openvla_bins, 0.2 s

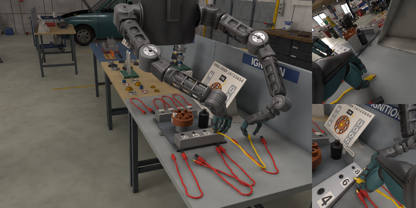R 292 122 1258, -13 86 50, 78 -23 59, 10, tips 15 31 125, 21 55 126, 4 56 126, -14 51 122. L 486 146 1368, 1 85 52, 98 9 -17, 24, tips 15 -27 124, 21 -66 125, 4 -67 125, -12 -67 121. Base. Camera 1500, 2 -92 -39

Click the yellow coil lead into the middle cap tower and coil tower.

128 128 128 128 128 128 0 128 128 128 128 128 128 128 128 128 128 128 128 128 137 134 128 128 128 65 128 128 128 128 128 128 128 128 128 128 128 128 128 128 128
